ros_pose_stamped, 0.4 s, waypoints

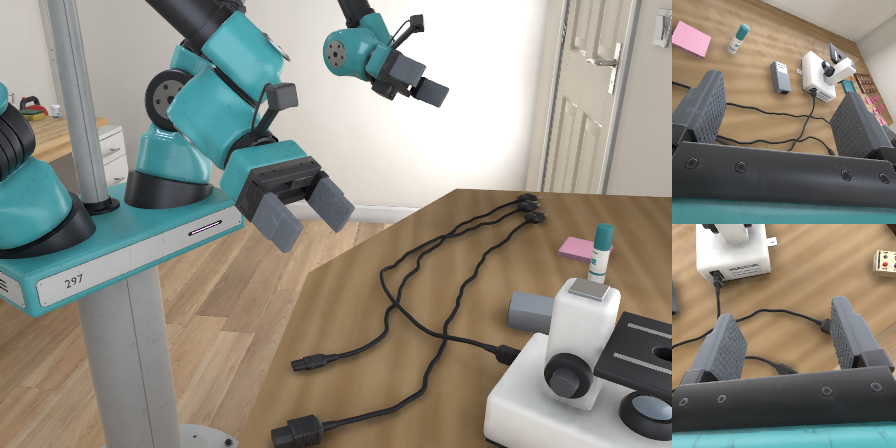R 658 -139 207, 86 -6 -51, -3 -100 7, 75. L 536 324 281, 97 -12 -23, 0 -88 47, 94. Camera 1021 -579 441, -56 74 -38, 80 60 0
right_pose: {position: {x: 0.6579, y: -0.1390, z: 0.2066}, orientation: {x: 0.867, y: 0.005, z: 0.496, w: 0.037}}
right_gripper: {position: 0.0752}
left_pose: {position: {x: 0.5358, y: 0.3236, z: 0.2808}, orientation: {x: 0.769, y: 0.149, z: 0.591, w: 0.192}}
left_gripper: {position: 0.0940}

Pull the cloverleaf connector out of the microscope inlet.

right_pose: {position: {x: 0.7471, y: -0.0344, z: 0.1535}, orientation: {x: 0.905, y: 0.007, z: 0.424, w: 0.010}}
right_gripper: {position: 0.0559}
left_pose: {position: {x: 0.5359, y: 0.3237, z: 0.2808}, orientation: {x: 0.769, y: 0.149, z: 0.591, w: 0.192}}
